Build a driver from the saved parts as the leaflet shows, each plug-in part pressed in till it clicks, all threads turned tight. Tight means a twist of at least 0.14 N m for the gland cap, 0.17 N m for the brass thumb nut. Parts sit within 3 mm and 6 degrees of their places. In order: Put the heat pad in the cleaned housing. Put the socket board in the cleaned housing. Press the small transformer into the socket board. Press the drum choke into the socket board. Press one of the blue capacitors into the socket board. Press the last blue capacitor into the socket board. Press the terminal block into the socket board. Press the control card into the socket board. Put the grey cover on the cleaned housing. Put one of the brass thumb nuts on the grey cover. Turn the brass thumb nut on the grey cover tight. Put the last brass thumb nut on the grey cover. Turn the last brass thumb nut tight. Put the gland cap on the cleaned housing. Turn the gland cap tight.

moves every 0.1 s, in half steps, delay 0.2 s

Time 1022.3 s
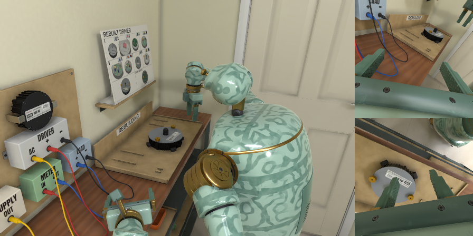C523 R520618532500600500532500405060e577585571 L466627410486518597598490516110e536638325

done
